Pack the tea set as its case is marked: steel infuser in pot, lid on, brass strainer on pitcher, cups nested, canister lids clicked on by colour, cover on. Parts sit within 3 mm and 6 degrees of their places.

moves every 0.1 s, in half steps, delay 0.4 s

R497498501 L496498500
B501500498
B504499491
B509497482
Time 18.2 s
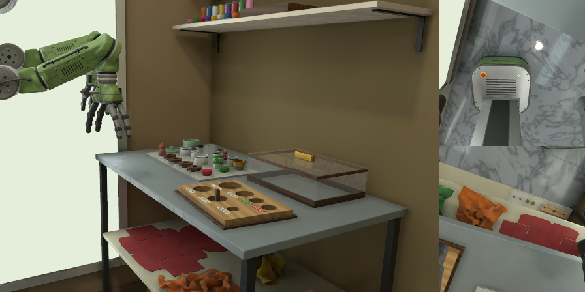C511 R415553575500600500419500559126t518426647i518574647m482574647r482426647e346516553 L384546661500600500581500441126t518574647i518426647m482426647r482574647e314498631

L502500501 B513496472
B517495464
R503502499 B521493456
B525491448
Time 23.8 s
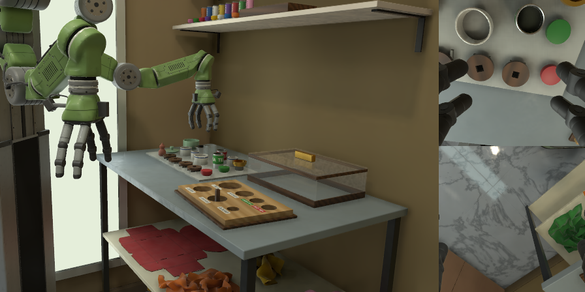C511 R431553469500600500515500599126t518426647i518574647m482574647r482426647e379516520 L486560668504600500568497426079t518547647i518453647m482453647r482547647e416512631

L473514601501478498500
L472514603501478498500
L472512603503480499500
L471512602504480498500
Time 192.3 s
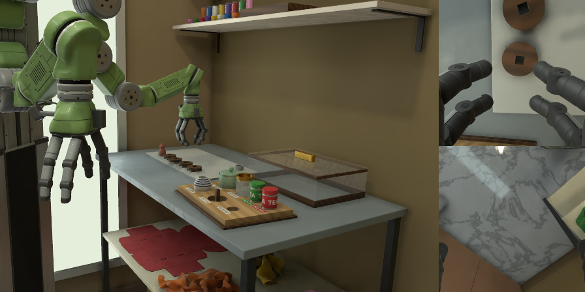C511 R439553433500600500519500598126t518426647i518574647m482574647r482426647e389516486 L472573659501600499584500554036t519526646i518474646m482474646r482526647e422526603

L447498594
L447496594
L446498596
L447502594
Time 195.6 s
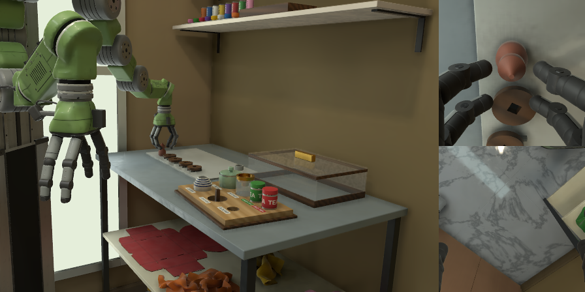C511 R439552433500600500519500598126t518426647i518574647m482574647r482426647e389516486 L441590713500600500584500554036t519526646i518474646m482474646r482526647e421513640

Lt500495500i500504500m500504500r500495500
Lt500495500i500504500m500504500r500495500
Lt500501500i500499500m500504500r500495500
Lm500504500r500495500
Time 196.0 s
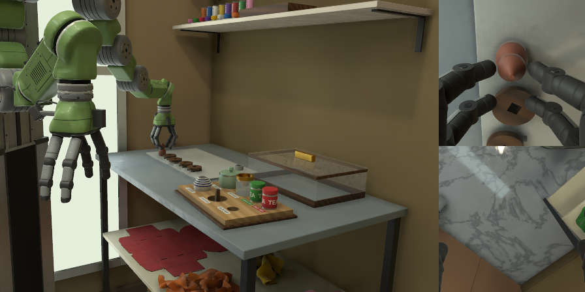C511 R439552434500600500519500598126t518426647i518574647m482574647r482426647e389516486 L441590713500600500584500554027t519521646i518478646m482478646r482521647e421513640

Lm500504501r500495500
Lm500504500r500495500
Lm500505500r500495500
Lm500506500r500495500
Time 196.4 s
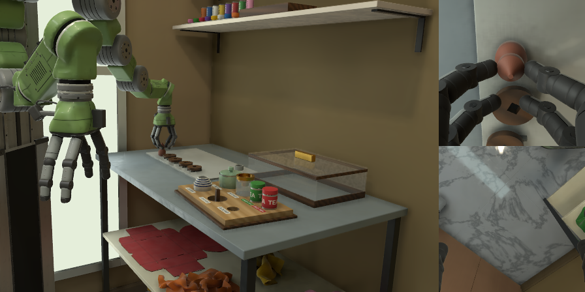C511 R439552433500600500519500598126t518426647i518574647m482574647r482426647e389516486 L441590713500600500584500554023t519518647i518479647m482483646r482515647e421513640

Lm500505500r500495500
Lm500505500
Lt500498499i500502499m500502499r500498499
Lt500494499i500507498m500507497r500493497
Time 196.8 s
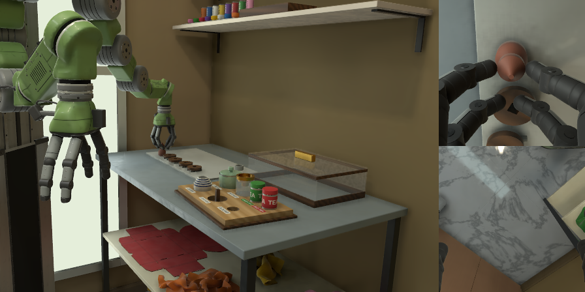C511 R439552434500600500519500598126t518426647i518574647m482574647r482426647e389516486 L441590713500600500584500554025t519519647i518479647m482488647r482509647e421513640

Lt500491497i500512496m500511494r500488494
Lt500491497i500514496m500513494r500486493
hold
Lt500491497m500513494
hold
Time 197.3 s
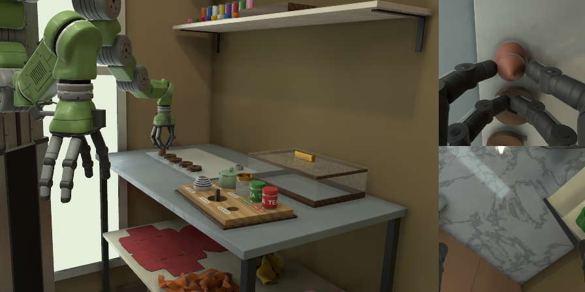C511 R439552433500600500519500598126t518426647i518574647m482574647r482426647e389516486 L441590713500600500584500554022t519518646i518480646m482492647r482505647e421513640

hold
L498482499
L501466494
L516454470
L535452444
L550462423
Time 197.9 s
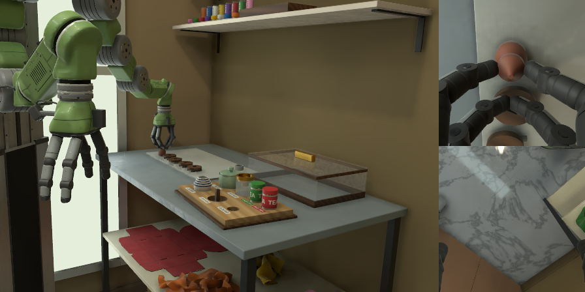C511 R439552433500600500519500598126t518426647i518574647m482574647r482426647e389516486 L441590713500600500584500554020t519517646i518481646m482493646r482504646e421513640

L556474412
L556484408
L555490407
L553492406
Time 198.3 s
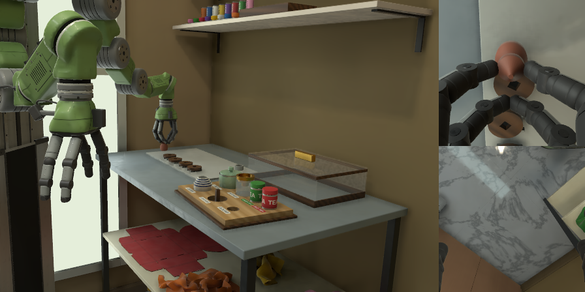C511 R439552434500600500519500598126t518426647i518574647m482574647r482426647e389516486 L445582707500600501584500554020t519517646i518481646m482493646r482504646e421517633

L551492405
L551492405
L551490402
L549490401
